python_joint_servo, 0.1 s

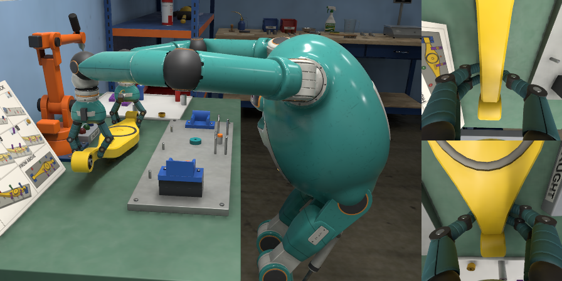R joints 106 43 -74 65 89 -88 43, 625 -131 842, -1 -2 -100, 100 3 -1, 49, tips 0 -34 145, 12 36 146, -12 30 146. L joints 113 65 -87 73 -78 85 -147, 613 290 895, -1 1 -100, -100 -2 1, 30, tips 0 23 145, 12 -24 147, -12 -23 146. Torso joints 400. Base. Camera 214 1334 1330, 7 -94 -34, -100 -8 3
right.servo_j([1.854, 0.746, -1.299, 1.129, 1.562, -1.541, 0.757])
right.gripper.move(0.049)
right.move_thumb(0.000, -0.034, 0.145)
right.move_index(0.012, 0.036, 0.146)
right.move_middle(-0.012, 0.030, 0.146)
left.servo_j([1.974, 1.142, -1.521, 1.277, -1.363, 1.476, -2.566])
left.gripper.move(0.030)
left.move_thumb(0.000, 0.023, 0.145)
left.move_index(0.012, -0.024, 0.147)
left.move_middle(-0.012, -0.023, 0.146)
torso.move(0.400)
base.move(0.000, 0.000, 0.000)

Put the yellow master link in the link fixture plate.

right.servo_j([1.896, 0.808, -1.261, 1.253, 1.595, -1.606, 0.830])
right.gripper.move(0.034)
right.move_thumb(0.000, -0.006, 0.135)
right.move_index(0.012, 0.013, 0.141)
right.move_middle(-0.012, 0.009, 0.140)
left.servo_j([2.031, 1.199, -1.493, 1.370, -1.339, 1.540, -2.517])
left.gripper.move(0.015)
left.move_thumb(0.000, -0.002, 0.133)
left.move_index(0.012, -0.002, 0.139)
left.move_middle(-0.012, -0.004, 0.139)
